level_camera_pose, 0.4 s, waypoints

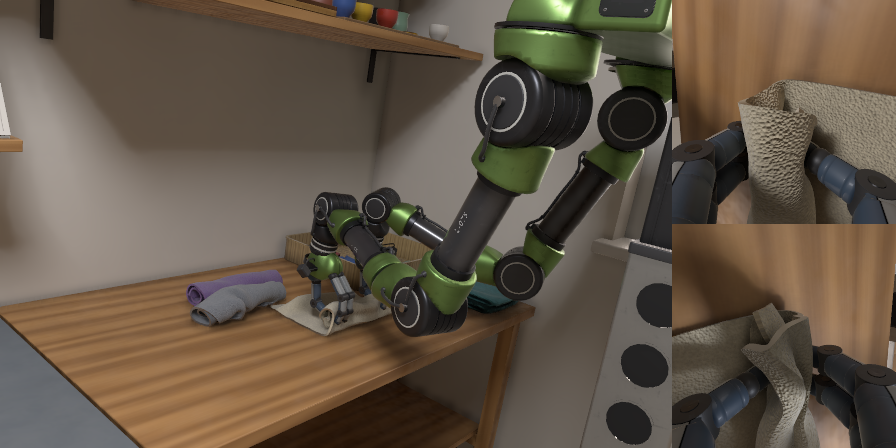R 177 503 1353, 35 88 -31, 62 -47 -63, 10, tips 0 -13 143, 12 15 146, -12 12 145. L 66 503 1231, 35 88 -31, -69 47 56, 8, tips 0 11 143, 12 -14 146, -12 -14 145. Base. Camera 533, 3 23 97, 99 -13 0
R544626588535588469562453437010t500500500i500500500m500500500 L517626558535588469431547556008t500500500i500500500m500500500 B500500500

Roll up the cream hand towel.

R544626589534589469562454437000t500500501i500498500 L516625558535589469431547556009t500502501i500501500
